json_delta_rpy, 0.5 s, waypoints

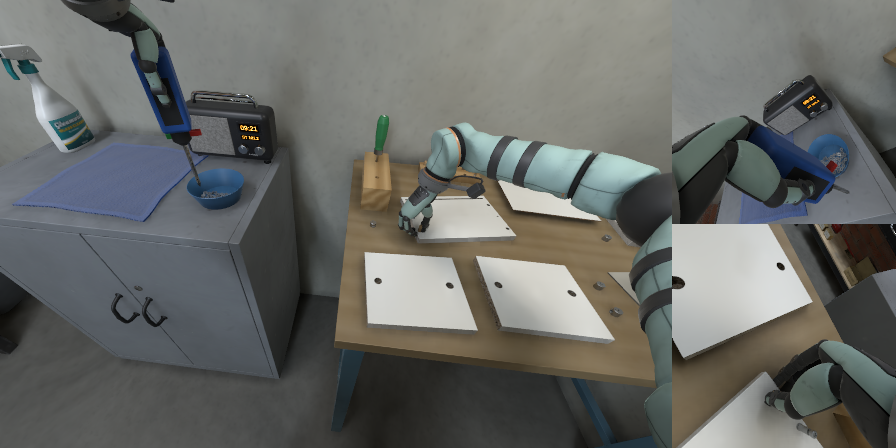R 558 -335 22, -1 -39 -92, 2 92 -39, 7, tips 15 31 104, 17 50 105, 3 50 105. L 640 119 310, 1 0 -100, -100 0 -1, 36, tips 18 -14 104, 16 -63 105, 3 -62 105. Base. Head -14 32. Camera 179 -22 440, 71 -21 -68, -24 -97 5

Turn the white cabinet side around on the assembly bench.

{"right": {"position": {"x": -27.8, "y": -29.2, "z": 0.0}, "rotation": {"roll": 0.0, "pitch": 0.4, "yaw": 16.5}, "grip": 0.00, "thumb": {"thumb_x": -0.2, "thumb_y": 30.5, "thumb_z": -15.9}, "index": {"index_x": -0.6, "index_y": -18.7, "index_z": -8.9}, "middle": {"middle_x": 0.4, "middle_y": -10.6, "middle_z": -5.3}}, "left": {"position": {"x": 0.7, "y": -0.2, "z": 1.6}, "grip": 0.26, "thumb": {"thumb_x": 0.1, "thumb_y": -20.2, "thumb_z": -4.1}, "index": {"index_x": 0.9, "index_y": 14.6, "index_z": -3.0}, "middle": {"middle_x": 0.5, "middle_y": 7.1, "middle_z": -1.8}}, "base": {"forward": -0.1, "left": -0.1, "turn_left": 0.0}}
